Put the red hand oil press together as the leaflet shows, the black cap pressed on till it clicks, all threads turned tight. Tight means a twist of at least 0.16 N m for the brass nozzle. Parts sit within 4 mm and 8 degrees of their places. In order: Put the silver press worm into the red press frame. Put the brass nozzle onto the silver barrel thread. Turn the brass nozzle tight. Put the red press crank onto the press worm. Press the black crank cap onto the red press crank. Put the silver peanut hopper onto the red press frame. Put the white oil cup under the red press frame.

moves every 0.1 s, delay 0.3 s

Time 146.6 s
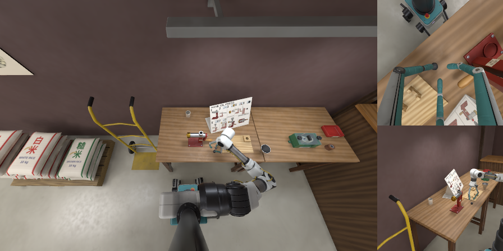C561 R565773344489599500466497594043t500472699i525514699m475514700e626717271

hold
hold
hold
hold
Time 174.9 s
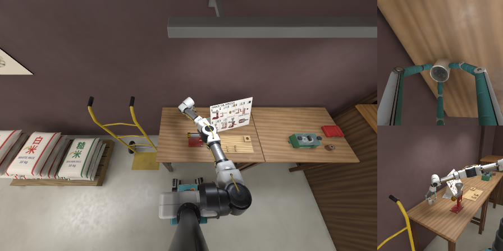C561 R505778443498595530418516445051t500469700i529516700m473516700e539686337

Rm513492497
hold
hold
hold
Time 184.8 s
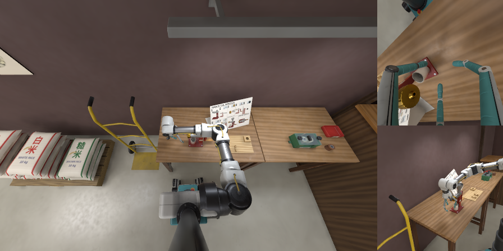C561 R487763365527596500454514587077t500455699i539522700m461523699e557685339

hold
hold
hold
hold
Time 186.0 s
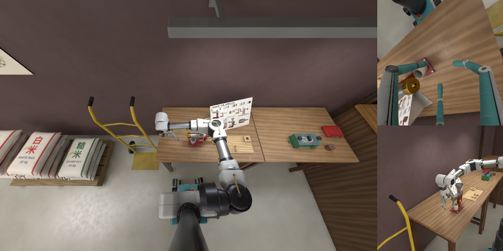C561 R480753365527596500453513588077t500455699i539522700m461523699e549674342

done
